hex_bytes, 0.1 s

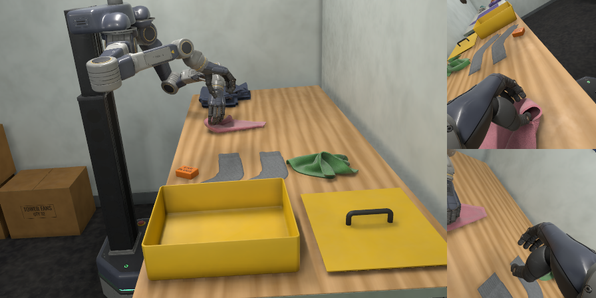R -39 388 1530, 15 98 8, 86 -17 48, 41, tips 14 19 124, 21 75 125, 4 75 125, -13 76 122, -28 77 110. L -104 581 1793, -21 98 -2, -7 0 100, 31, tips 15 -24 124, 21 -70 125, 4 -70 125, -13 -71 121, -28 -73 109. Base. Camera 639, -3 38 93, 100 8 0

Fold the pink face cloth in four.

80080080080080080091B80080080080080080080080080080080080080080080081980A7778087AA7C89D98008177FF8007E88008007E98008007EA8008007EB800800800800
